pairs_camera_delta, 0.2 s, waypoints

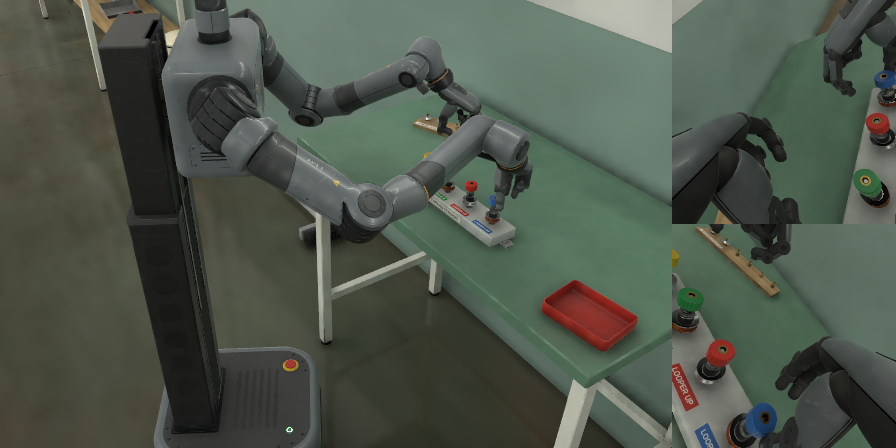R 386 -61 1546, 1 81 59, 53 -50 68, 47, tips 16 11 123, 26 75 124, 6 75 124, -13 40 66. L 307 -216 1670, 1 82 57, -99 -8 13, 24, tips 17 -18 108, 26 -74 109, 6 -44 75, -13 -40 67. Base. Camera 946, -1 -81 -58

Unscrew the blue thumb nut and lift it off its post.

R: position x=+5 y=-8 z=+12 rotation rx=-0.1 ry=+0.0 rz=-0.2 grip=-6 thumb thumb_x=-3 thumb_y=+6 thumb_z=+0 index index_x=+0 index_y=+0 index_z=+0 middle middle_x=+0 middle_y=+0 middle_z=+0 ring ring_x=+0 ring_y=+1 ring_z=-1 | L: position x=+0 y=-2 z=+3 rotation rx=-0.1 ry=+0.0 rz=+0.0 grip=-1 thumb thumb_x=+0 thumb_y=+0 thumb_z=+0 index index_x=+0 index_y=+0 index_z=+0 middle middle_x=+0 middle_y=+0 middle_z=+0 ring ring_x=+0 ring_y=+0 ring_z=-1
